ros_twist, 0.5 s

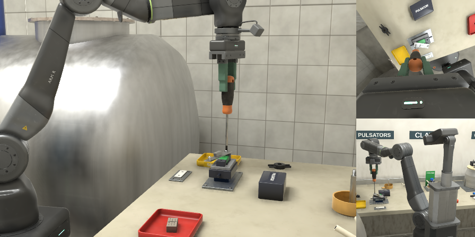R 589 212 251, 1 0 -100, -43 -90 0, 31. Camera 661 -903 367, -18 97 -18, 98 18 0

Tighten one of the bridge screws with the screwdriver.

twist: {linear: {x: 0.004, y: 0.000, z: -0.002}, angular: {x: 0.00, y: 0.00, z: -2.14}}
gripper: {position: 0.015}
